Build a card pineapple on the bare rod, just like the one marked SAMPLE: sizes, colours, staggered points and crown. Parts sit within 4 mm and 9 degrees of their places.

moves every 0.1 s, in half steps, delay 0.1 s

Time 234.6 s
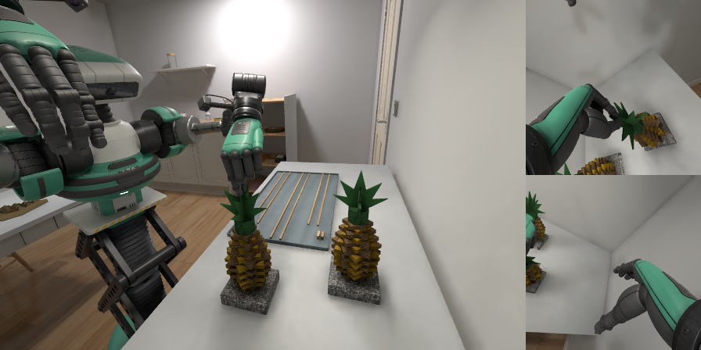C521 R444510318500600500584500445096t515488623i521606624m504606625r487607622l472604602e357513325 L487548364504600497518503598000t515463624i517446626m506455563r490457556l478458551e473531463

Lt500502500i500498500
Lt500502500i500497500
Lt500508500i498490499m500500502r500500503l501502502
Lt500507500i498492499m500501507r500501504l501502503
Lt500506500m500500505r500502507l500502506
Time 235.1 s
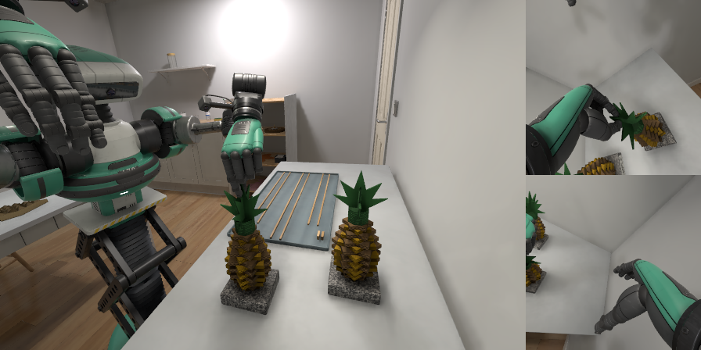C521 R444510318500600500584500445096t515488623i521606624m504606625r487607622l472604602e357513325 L487548364504600497518503598006t515469624i516438625m506456566r490458558l479460553e473531463

Lt500501500m500500503
Lm500501504r500500504l500500502
Lr500500502l501500502
L500492500m500501504r500500502
L500476500e497480496
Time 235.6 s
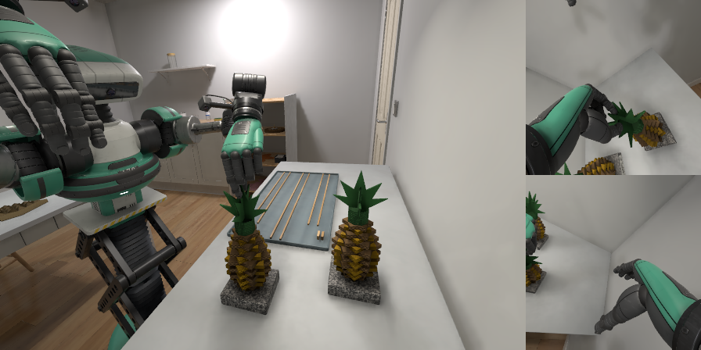C521 R444510318500600500584500445096t515488623i521606624m504606625r487607622l472604602e357513325 L487548364504600497518503598008t515470624i515436625m506457572r490459564l479461558e473531463

L497452501m500499502r500500502l500500502
L496428505l500500501
L490422517
L480432539
L470450563
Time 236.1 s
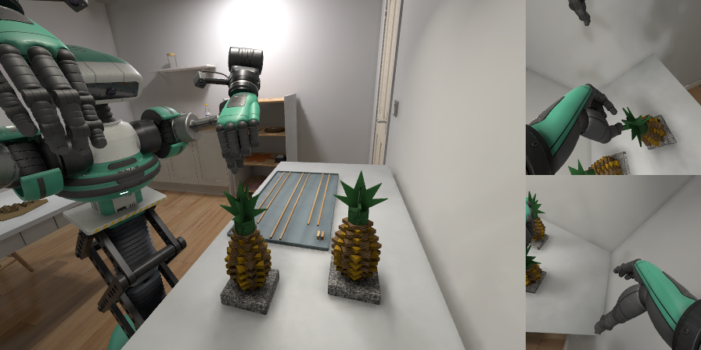C521 R444510318500600500584500445096t515488623i521606624m504606625r487607622l472604602e357513325 L485533367504600496518503598008t515470624i515436625m506457574r490459566l478461559e472523464

L461464583
L457472592e516500583
L456478590e511496580
L462482577502500501500e505496569
L469484556e502500547
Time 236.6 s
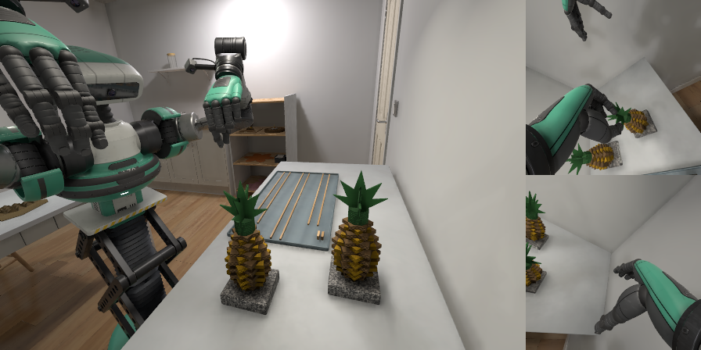C521 R444510318500600500584500445096t515488623i521606624m504606625r487607622l472604602e357513325 L475525387505600496518503598008t515470624i515436625m506457574r490459566l479461559e475523482

L481492535
L491496515
hold
hold
hold
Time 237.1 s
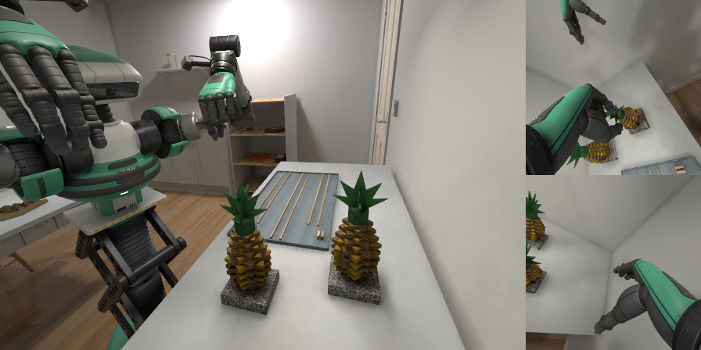C521 R444510318500600500584500445096t515488623i521606624m504606625r487607622l472604602e357513325 L472524392504600496518503598008t515470624i515436625m506457574r490459566l479461559e475523486

hold
hold
hold
hold
hold
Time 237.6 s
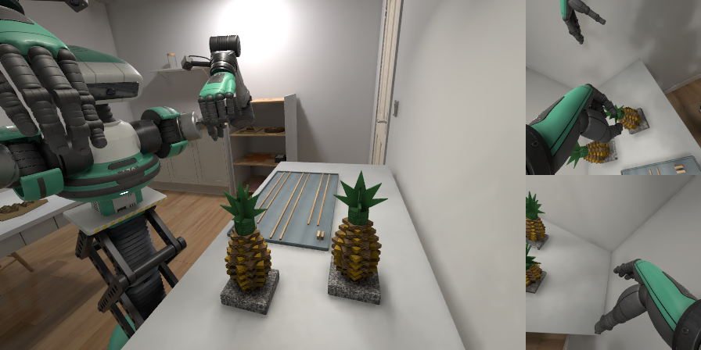C521 R444510318500600500584500445096t515488623i521606624m504606625r487607622l472604602e357513325 L472524392504600497518503598008t515470624i515436625m506457574r490459566l479461559e475523486

hold
hold
hold
hold
hold
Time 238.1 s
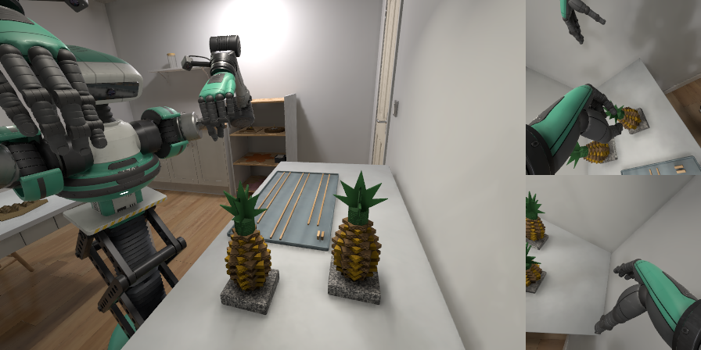C521 R444510318500600500584500445096t515488623i521606624m504606625r487607622l472604602e357513325 L472524392504600497518503598008t515470624i515436625m506457574r490459566l479461559e475523486

done
